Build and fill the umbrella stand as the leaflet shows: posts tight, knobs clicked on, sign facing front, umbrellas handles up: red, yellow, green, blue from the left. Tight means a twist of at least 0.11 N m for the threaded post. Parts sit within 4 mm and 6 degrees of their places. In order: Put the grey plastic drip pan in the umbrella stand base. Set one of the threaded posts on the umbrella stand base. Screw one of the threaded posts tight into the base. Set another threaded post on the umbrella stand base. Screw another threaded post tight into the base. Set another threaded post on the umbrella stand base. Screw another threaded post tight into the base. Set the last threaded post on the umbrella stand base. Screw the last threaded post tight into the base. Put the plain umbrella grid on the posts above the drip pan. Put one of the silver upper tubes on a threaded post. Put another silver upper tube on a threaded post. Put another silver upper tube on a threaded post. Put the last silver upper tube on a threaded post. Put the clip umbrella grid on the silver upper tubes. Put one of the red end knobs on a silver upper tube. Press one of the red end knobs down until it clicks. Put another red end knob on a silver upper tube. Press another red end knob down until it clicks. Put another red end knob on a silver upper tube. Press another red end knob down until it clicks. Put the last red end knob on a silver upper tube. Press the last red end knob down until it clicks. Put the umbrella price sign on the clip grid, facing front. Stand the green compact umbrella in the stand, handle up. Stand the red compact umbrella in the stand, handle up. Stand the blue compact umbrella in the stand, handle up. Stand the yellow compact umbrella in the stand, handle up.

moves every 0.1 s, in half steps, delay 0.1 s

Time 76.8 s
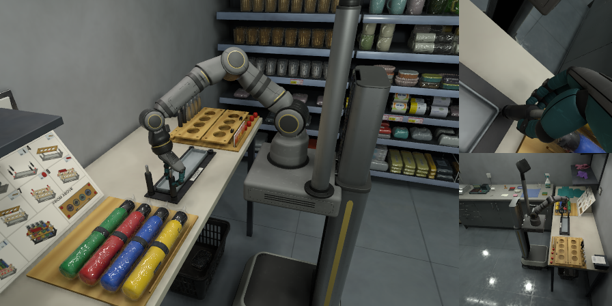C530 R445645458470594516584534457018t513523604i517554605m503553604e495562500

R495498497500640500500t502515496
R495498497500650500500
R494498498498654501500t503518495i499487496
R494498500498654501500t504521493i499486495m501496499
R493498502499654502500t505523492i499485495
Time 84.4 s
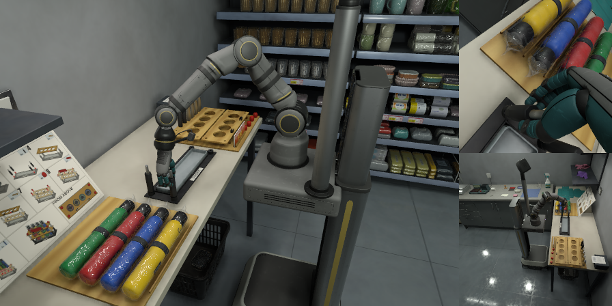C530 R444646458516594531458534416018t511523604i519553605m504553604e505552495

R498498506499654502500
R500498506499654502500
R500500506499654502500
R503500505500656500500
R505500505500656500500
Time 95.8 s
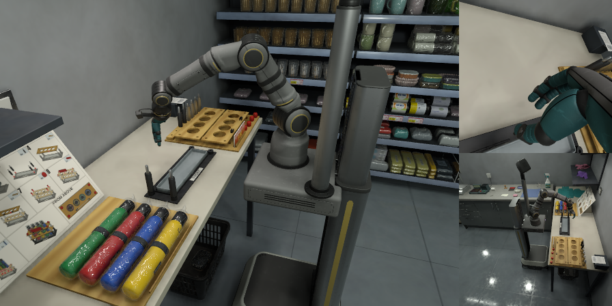C530 R425632504500598481459517590034t513516604i518563605m503563605e509550482

R435500657522408510500
R437498653520410511500
R442498642518418511500
R451496621514432510500
R468496582510454509500
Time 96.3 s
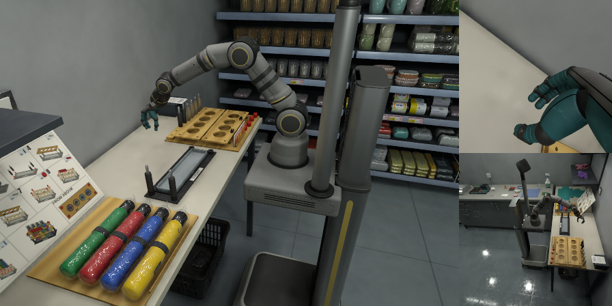C530 R412632534503600496413505548034t513516604i518563605m503563605e504555502

hold
R493498517
R498498506499498502500
R499500502
hold
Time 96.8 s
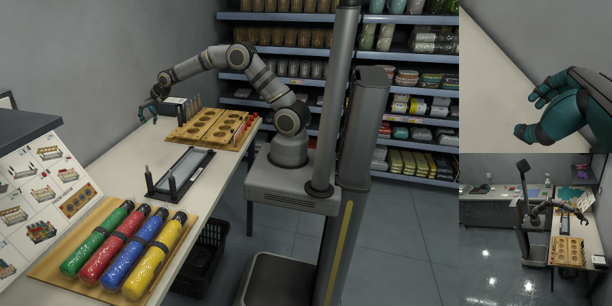C530 R408632544500600501405500530034t513516604i518563605m503563605e503559513

B500496500
B498487500
B496474501
B495461501
B494450501
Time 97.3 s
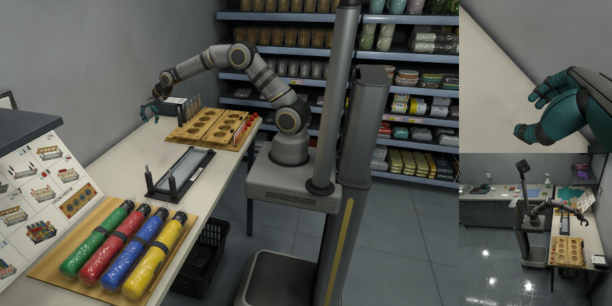C530 R410632549500600501405500530034t513516604i518563605m503563605e506559518

B493443501
B493440501
B493440501
B493444501
B494451501
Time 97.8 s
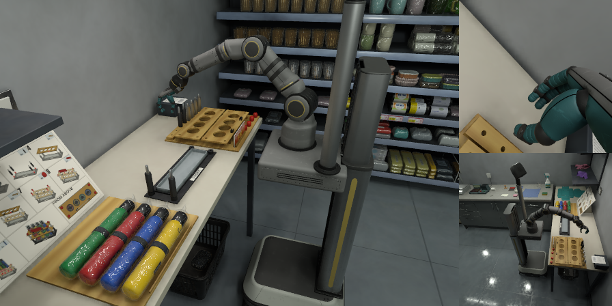C530 R423632577500600500405500530034t513516604i518563605m503563605e518559545

B495461501
B497473500
B498487500
hold
hold
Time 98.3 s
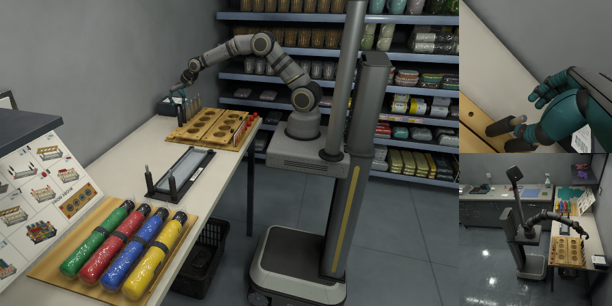C530 R431632594500600500404500530034t513516604i518563605m503563605e526559562

hold
hold
hold
hold
R503518505
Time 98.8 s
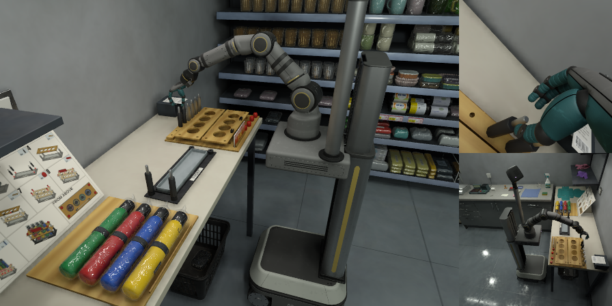C530 R430632593500600500404500530034t513516604i518563605m503563605e526559562

R503538511500502500500
R505556512
R503562511
R502562507
R501554504
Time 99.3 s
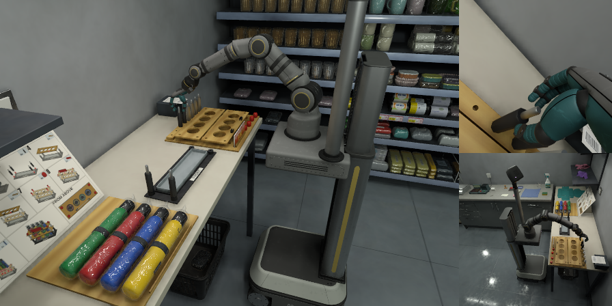C530 R431641595500600500405500530034t513516604i518563605m503563605e524562563

R500538500
hold
R500506500
Rt500502500i500497500m500497500
Rt500508500i500491500m500491500
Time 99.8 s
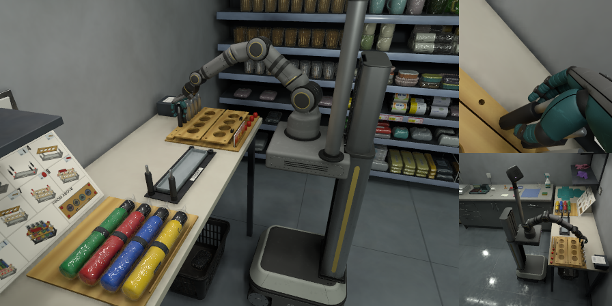C530 R431647595500600500405500530034t513516604i518563605m503563605e522564564

Rt500504500i500495500m500496500
Rt501508499i500495499m500497499
Rt500501500i500498500m500497500
Rt500503500i500495500m500495500
Rt500497500i500501500m500495500
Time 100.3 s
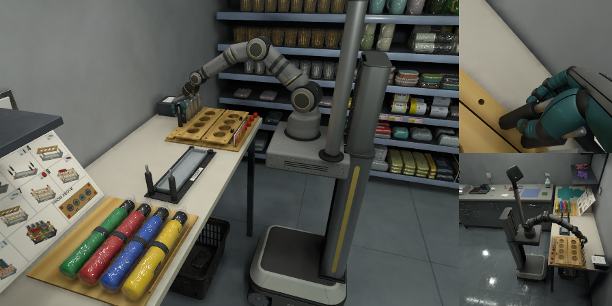C530 R431647595500600500405500530020t513523604i518556605m503555605e522564564

Rt500508499i500495499m500498499
Rt502519494i499489496m500497498
Rt502521493i499487496m500497498
Rt502518494m501496498
Rt502518494i499485495m501493498
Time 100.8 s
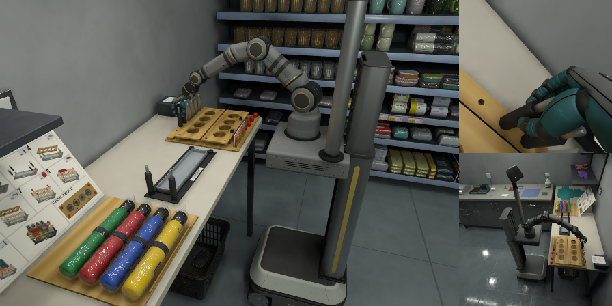C530 R431647595500600500405500530016t513526604i518555605m503553605e522564564

hold
Rm500494498
hold
hold
R502470501
